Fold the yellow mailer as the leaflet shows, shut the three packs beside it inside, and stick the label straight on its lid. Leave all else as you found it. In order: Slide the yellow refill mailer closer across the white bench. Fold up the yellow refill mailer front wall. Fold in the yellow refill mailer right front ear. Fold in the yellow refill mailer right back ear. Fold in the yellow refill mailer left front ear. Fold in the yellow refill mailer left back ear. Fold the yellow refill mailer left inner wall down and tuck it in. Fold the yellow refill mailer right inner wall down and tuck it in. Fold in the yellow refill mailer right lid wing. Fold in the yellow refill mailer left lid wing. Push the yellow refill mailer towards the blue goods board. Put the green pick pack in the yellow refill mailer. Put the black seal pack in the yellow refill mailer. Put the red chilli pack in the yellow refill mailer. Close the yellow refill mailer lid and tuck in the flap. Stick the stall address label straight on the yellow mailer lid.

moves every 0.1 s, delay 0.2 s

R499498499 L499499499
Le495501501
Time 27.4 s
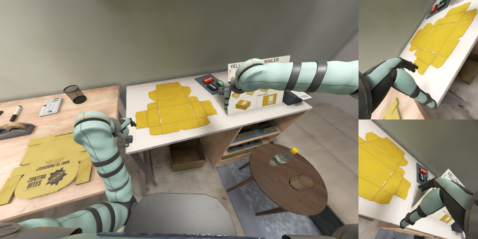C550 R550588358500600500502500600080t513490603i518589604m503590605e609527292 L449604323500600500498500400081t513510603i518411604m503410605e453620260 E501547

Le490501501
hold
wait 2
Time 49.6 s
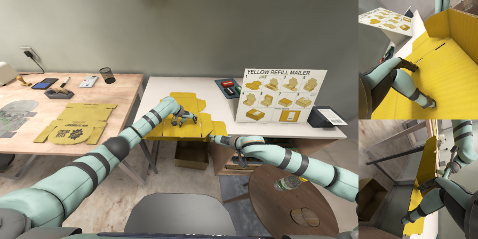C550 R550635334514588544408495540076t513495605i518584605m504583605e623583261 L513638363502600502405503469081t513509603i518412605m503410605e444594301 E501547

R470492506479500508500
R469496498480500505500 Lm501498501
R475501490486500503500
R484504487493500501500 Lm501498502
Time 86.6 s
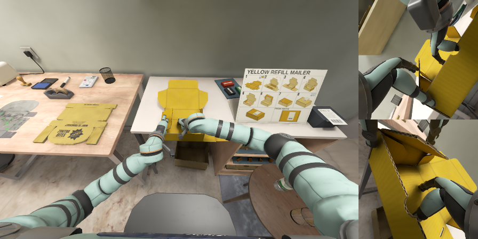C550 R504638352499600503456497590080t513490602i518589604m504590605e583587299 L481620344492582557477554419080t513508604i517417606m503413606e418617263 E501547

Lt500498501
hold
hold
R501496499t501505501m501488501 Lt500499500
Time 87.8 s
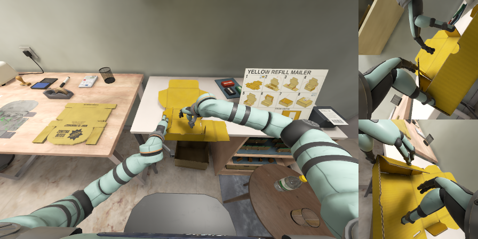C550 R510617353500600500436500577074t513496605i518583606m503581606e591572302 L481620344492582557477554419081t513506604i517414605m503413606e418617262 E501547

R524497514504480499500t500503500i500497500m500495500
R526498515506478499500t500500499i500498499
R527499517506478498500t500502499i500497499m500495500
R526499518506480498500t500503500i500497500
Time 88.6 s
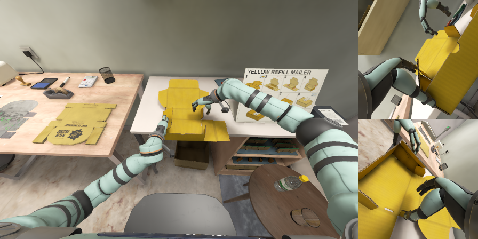C550 R530614367500599513404497526057t513504605i517575605m504573605e597569300 L480620343492582557477554419081t513508604i517413605m503413606e418617262 E501547

R503521514t500504500i500495500m500495500 Li502502500
R501519509501499499500t500504500i500495500m500497500
R500512503t500504500i500495500m500496500
R499506500t500504500i500496500m500497500 Li501502501
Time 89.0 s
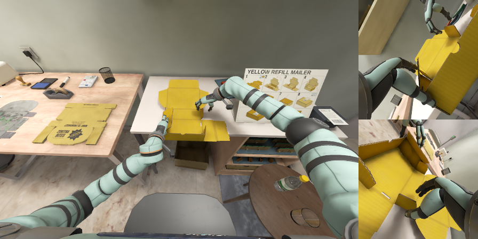C550 R535619374500599516401497516046t513509605i517569605m504568605e592572302 L480620343492582557477554419081t513508604i517413605m503413606e418617262 E501547

R498503498t500504500i500495500m500495500
R498501498t500504500
R498501499t500504500i500495500m500495500
Rt500504500
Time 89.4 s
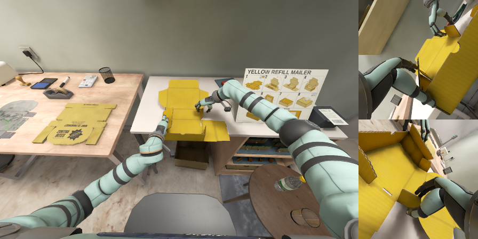C550 R534623375500599517401498515037t513514605i517563605m504563605e590574302 L481620343492582557477554419081t513508604i518413605m503413606e418617261 E501547

R499500499t500505500i500495500m500495500
R498500499t500505500
R498500499t500505500i500495500m500495500 Li501503501
R499500499t500505500i500495500m500495500
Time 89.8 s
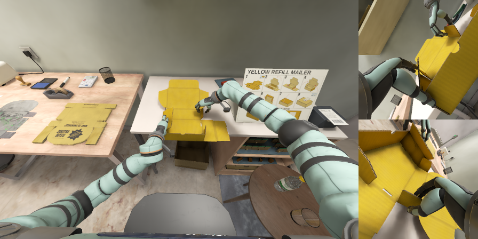C550 R534624375500599517401498515027t513518605i517558605m504558605e589574302 L481620343492582557477554419081t513508604i518413605m503413606e418617261 E501547

Rt500505500i500495500m500495500
Rt500505500i500495500m500495500
Rt500505500i500495500m500495500
Rt499505500i500495500m500495500
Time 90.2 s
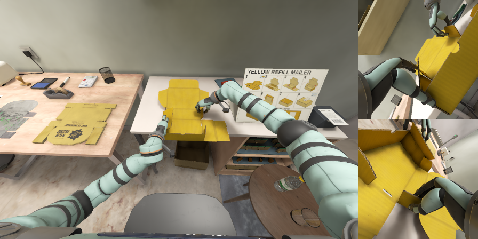C550 R533625375500599517401498515016t513524605i517552605m504552605e589574302 L481620343492582557477554419081t513508604i518413605m503413606e418617261 E501547

Rt499505500i500494500m500495500
Rt500505500i500494500m500495500
Rt500506500m500495500
Rt501506498i500496498m500498499
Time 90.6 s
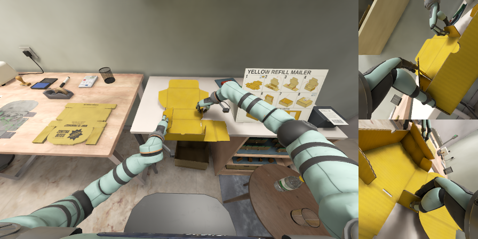C550 R533625375500599517401498515004t513529605i517547606m504546605e589574302 L481620343492582557477554419081t513508604i518413605m503413606e418617261 E501547

Rt502517493i499490495m500495496
Rt503526486i499484491m500491494
R500498499t504528485i499483490m501490494
Ri499482491m501489495
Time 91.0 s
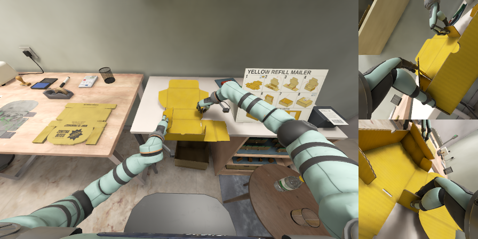C550 R533625375500599517401498515000t513532605i517543605m503545606e589574302 L481621343492582557477554419081t513508604i518413605m503413606e418617261 E501547

R500498498502500500500m501489494
R500498491510499499500
R500499482519498498500
R500500477524497498500 L500499499i500503501
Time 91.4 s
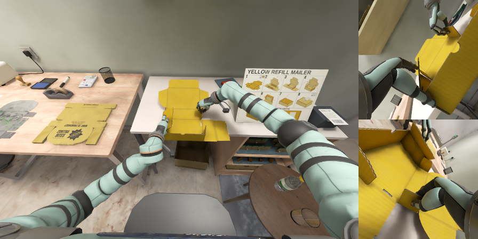C550 R533625375500598518401498515000t512533604i517542605m502544605e589574302 L481620343492582557477554419081t513508604i518413605m503413606e418617261 E501547

R500502475526496499500 Lt500499500
R499507475528495499500
R498511476528495499500
R498515478526496499500
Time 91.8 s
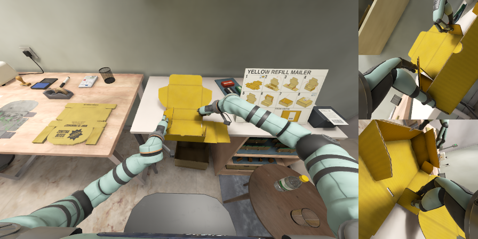C550 R533625368502587550401496510000t512533604i518543605m501544605e602580291 L480621343492582557477554419081t513508604i518414605m503413606e417617262 E501547

R499517482523496499500
R500515488514498499500t503526486i498481489
R500512494506500499500
R500508498 Li500502500
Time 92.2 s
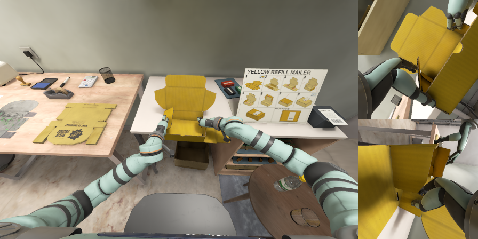C550 R532629360498560580400495501000t512534604i518543605m501543604e607593275 L480621344492582557477554419081t513508604i518414605m503413606e417617262 E501547

hold
hold
L503503501494503507500t500496501i501500500
L506506502489506514500t500489502i500502500m500502500
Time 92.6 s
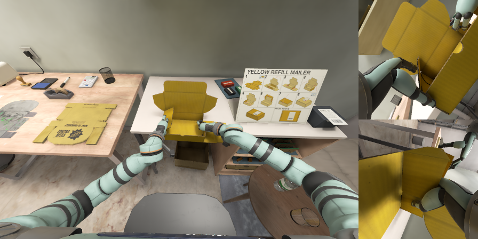C550 R532631359498555583400495501000t511534604i518543605m501543604e606597271 L480621344492582557477554419081t513508604i517415606m503413606e418617263 E501547

L507507502487507516500
L507506503487506515500
L505503502489503510500i501500500m500501500
L503500500491501505500t501495501m500501500
